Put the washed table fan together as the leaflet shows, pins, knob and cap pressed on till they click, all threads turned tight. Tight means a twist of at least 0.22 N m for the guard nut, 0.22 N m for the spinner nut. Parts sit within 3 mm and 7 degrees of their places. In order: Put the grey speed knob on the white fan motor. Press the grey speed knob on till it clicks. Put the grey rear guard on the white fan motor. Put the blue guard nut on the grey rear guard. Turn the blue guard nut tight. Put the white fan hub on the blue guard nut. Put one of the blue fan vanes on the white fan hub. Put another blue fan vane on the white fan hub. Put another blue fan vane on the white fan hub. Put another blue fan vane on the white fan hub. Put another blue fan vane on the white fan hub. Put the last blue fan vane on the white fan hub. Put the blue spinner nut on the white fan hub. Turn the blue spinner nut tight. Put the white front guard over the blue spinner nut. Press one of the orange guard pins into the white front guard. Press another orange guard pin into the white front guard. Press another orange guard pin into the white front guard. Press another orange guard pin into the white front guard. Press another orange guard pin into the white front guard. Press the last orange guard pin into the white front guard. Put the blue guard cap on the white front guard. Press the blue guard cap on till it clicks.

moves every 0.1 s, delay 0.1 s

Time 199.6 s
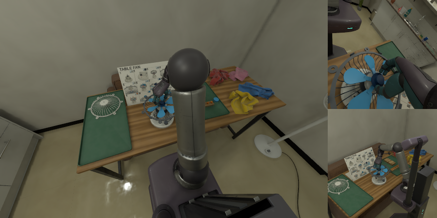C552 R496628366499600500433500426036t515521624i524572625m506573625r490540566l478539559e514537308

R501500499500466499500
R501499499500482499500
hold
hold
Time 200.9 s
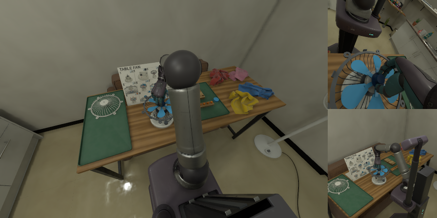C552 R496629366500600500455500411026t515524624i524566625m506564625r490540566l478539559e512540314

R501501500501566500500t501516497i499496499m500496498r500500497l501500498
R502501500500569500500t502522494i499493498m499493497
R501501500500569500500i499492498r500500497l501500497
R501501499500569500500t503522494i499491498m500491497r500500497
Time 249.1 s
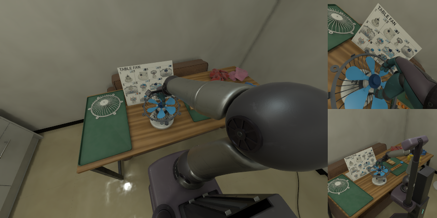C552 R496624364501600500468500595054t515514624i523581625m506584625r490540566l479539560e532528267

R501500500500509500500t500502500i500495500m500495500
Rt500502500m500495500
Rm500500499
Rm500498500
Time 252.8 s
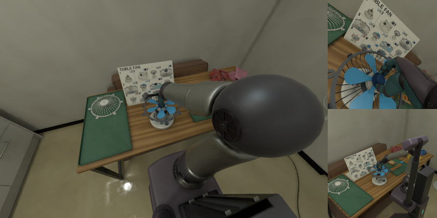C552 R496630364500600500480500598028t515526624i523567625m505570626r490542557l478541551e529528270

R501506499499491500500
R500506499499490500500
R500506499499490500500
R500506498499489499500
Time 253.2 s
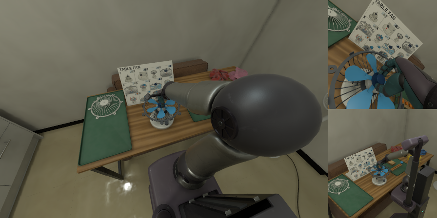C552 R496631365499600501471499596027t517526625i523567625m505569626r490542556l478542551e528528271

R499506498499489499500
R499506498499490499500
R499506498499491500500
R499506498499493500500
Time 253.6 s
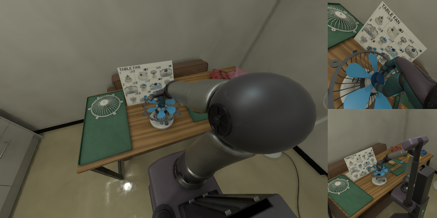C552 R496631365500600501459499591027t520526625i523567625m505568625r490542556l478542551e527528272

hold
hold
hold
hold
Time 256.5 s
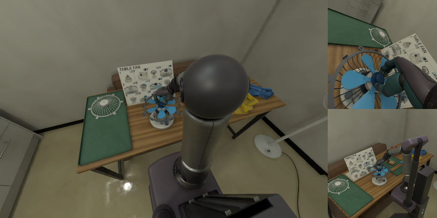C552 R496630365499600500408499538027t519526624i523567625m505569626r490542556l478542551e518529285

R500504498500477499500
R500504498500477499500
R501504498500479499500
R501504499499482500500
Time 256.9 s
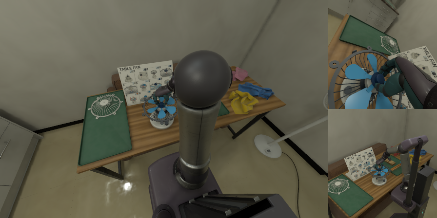C552 R496630365500600501401499512027t518526625i523567625m505569626r490542556l478542551e516531292

R501504499499488500500
hold
hold
hold
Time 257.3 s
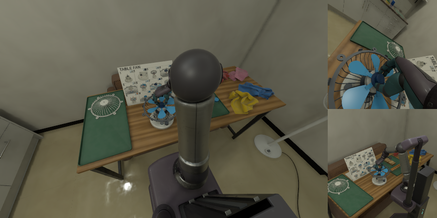C552 R495630365499600500400499495027t518526625i523567625m505569626r490542556l478542551e514532296

R501504498500494499500
R501504498500488499500
R501504498500481499500
R501504498499477500500
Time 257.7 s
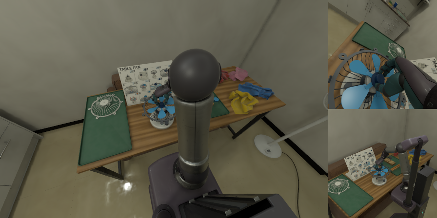C552 R495630365499600500401500489027t518526625i523567625m505569626r490542556l478542551e514533297

R501504498499476500500
R501504498499479499500
R501504498500486499500e492506511
hold
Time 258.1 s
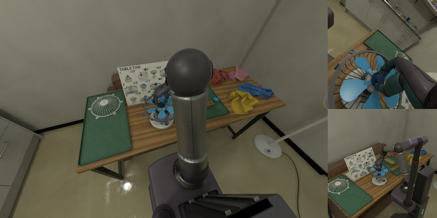C552 R495630364499600500407499464027t518526625i523567625m505569626r490542556l478542551e513535303

hold
hold
hold
R501504499t500526491i499488496m501488495r500501500
R501503499t499514496i499495498m501494497r500498502l500500502
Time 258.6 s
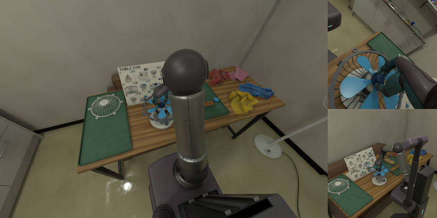C552 R495630364500600500409499458027t518526625i523567625m505569626r490542556l478542551e511536304

Rt498500499i500503499m501501499r500498505l501497505
R501501498t497495500i500505500m501503500r500498509l501498505
R501496498t497494500i500506500m501503500l500499503
R501489499t497494500i500506501l500500502
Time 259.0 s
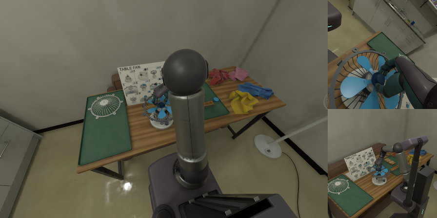C552 R495631364500600500409500458031t517525624i524570625m506571625r490540563l479539556e511536304

R501484500t498496500i500502500r500500502l500500502
R501482499t500499500
R501487499t500501500i500499500l500500502
hold
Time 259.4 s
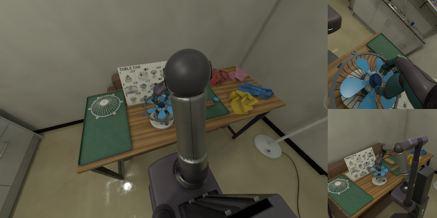C552 R495626364500600500409500458038t515520624i524573625m506573625r490540566l478539558e512535302

hold
hold
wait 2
Rt500497501i499505501m500495498
Rt500487502i497516502m499483487
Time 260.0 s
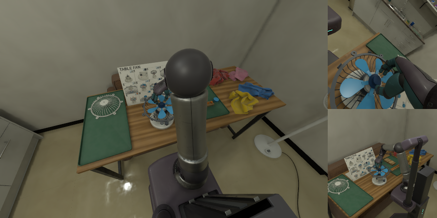C552 R495625364500600500409500458037t515521624i524573625m506573625r490540566l478539559e512534301

Rt500475501i495526501m499472467
Rt501472498i495526497m500477458
Rt500479497i494517496m501489465
Rt500489497m501497485
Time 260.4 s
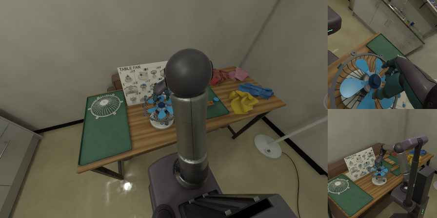C552 R495625364500600500409500458059t515498626i519599626m505545594r490540566l478539559e512534301

Rt500496499m500499494
Rm500500497
R500500499500501500500t500507502i500494502
R501501499500507500500t500506502
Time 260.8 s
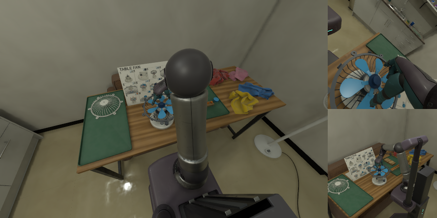C552 R495625364500600500409500458071t515488623i515606624m506543576r490540566l478539559e512534301

R501503499500513500500t500514503i500487503m500500498r500500498l501500499
R502505499500518500500t500505500i500496500m500500499r500501500l501500500
R502506499500520500500t500502499r500501500
R501508499501521500500i500500499m500500501r500500501
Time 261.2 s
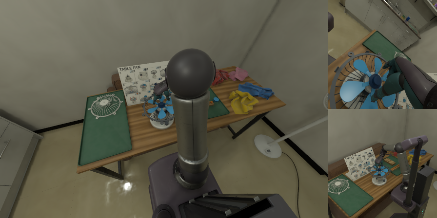C552 R495626364500600499405500470055t515498626i515594627m506543574r490540565l479539559e513534299

R501510499501520500500t500498499
R501513499501515500500t500500499
R501516500500509500500t500505501i500494501
R501518500500504500500t501517501i501483501m500500497r500500497l500500498
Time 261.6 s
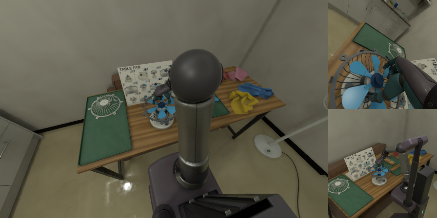C552 R496629364500600500400500493057t515497625i515594626m506543574r490540566l479539559e515532296

R501518499t500504500i500496500m500500499r500500499l500499500
R501512499t500512500i500489500m500500498r500500498l500500499
Rt499493499i499510499m500500502r500500502l500500502
Rt500492499i500511499l500500501
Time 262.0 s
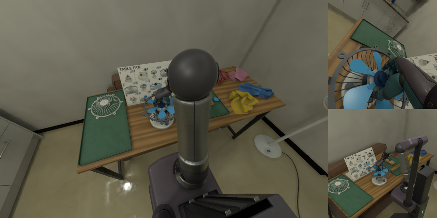C552 R496635364500600500400500497043t515506625i515585626m506543572r490540565l479539558e514533298

Rt500491499i500513498
Rt500496499i500503499m500501502
Rt500504500i500495500
Ri500493500
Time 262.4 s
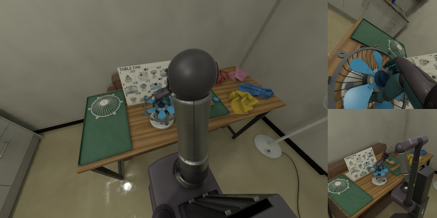C552 R496635365500600500400500497057t515498624i515597625m506543573r490540566l479539559e514533298

Rt500506498i500494497
Rt500505496i500494494
Rt500505493i500495493
Rt500504494i500496493
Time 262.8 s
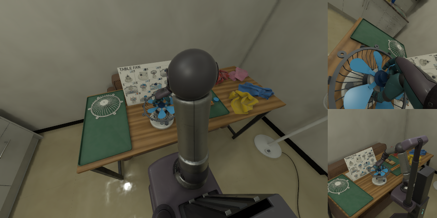C552 R496635365500600500400500497045t515505623i515588622m506543573r490540566l479539559e514533298

Rt501502500i500499501m500500501
Rt500503506i500496503m500500499r500500498l500500499
Rt501504506m500500497r500500497l500500498
Rt501505502i501493497l501500497
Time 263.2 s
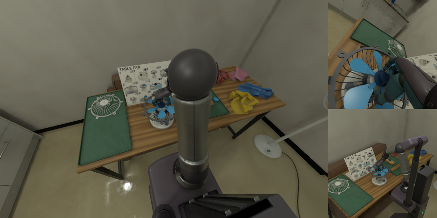C552 R496635365500600500400500497042t515507620i515585620m506543573r490540566l479539559e514533298

Rt501508497m500500497r500500497
R501501498500499500500t501510497i501493497m500500497r500500497l501501497
R501500498500498500500t501511497i501493499m500500497r500500497
R501500498500497500500t500507499i500494500m500500497r500500497l500500498
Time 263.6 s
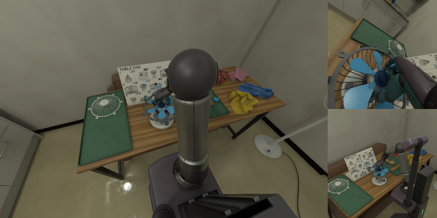C552 R496636365500600500400500496040t515508621i515583617m506543569r490540562l479539556e514533298

R500500499500496500500t501507499i501493500m500500497l500500498
Rt501509499r500501498
R500501499i501493499m500501498r499501498l500501498
hold
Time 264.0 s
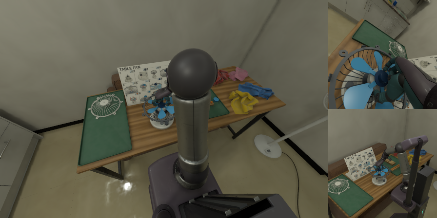C552 R496635365499600500400499493039t516508621i515582617m506544565r491540559l479540553e514533299

Rt499510499m500501498r500501498
hold
Rt499508499i501495499r500501499l500501499
Rt500503500i500498500m500500501r499500500l500501500
Rt500499502i500501502r499499501l500500501
Rt500498504i500503506r500499501l500499501
Rt496497504i500504509
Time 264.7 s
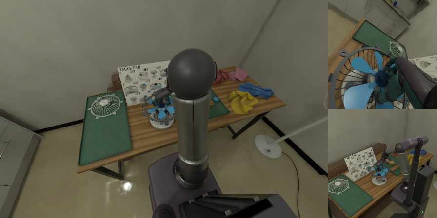C552 R496636364499600500400499493041t515507621i514582616m506545564r490541557l478541552e513533299

Rt498494503i501511508m500499505r500500502l501499502
Rt500493501i501516505m500499507r500501504l501499504
Rt501493500i502518502m500499507r500501504l500499503
Rt502498499i503518500m500500505r500500504
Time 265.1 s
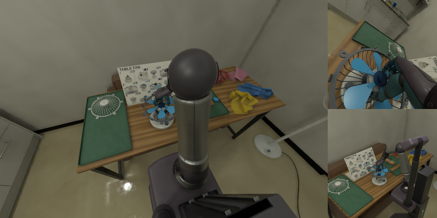C552 R496634365498600500400498493046t514501625i514581626m506544568r490541560l479540554e514533299

Ri503519498m500500503r500500502l500500502
Ri503520497m500500502r500500502
Rt500501500i503522496r500500502
R497506498i502523495l501500502
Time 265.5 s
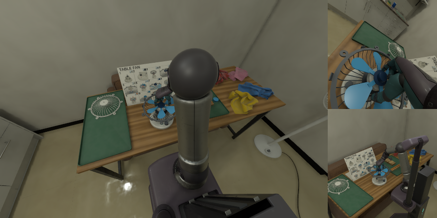C552 R496634365498600501400498493050t515499624i515584627m506543573r490541564l478539557e514533299

R496496498i502524495
R498480500i499502499r500499501
R501468499i498490502l500500501
R502468499i498488502
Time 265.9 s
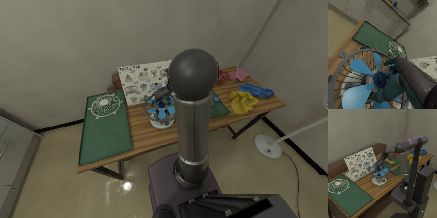C552 R496632364500600500400500492060t515500624i517607623m506543574r490541565l479539559e515533297

R501478499i499492501
hold
R501497499
hold
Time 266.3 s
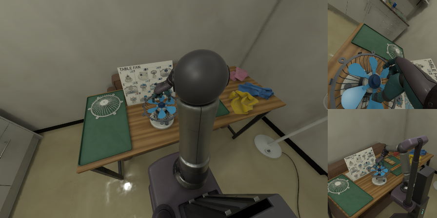C552 R496624364500600500400500492054t515500624i515594625m506543574r490540566l479539560e516531293

hold
hold
R501507499500501500500t500501500i500499500
R501514499e494503507
R501520499500502500500
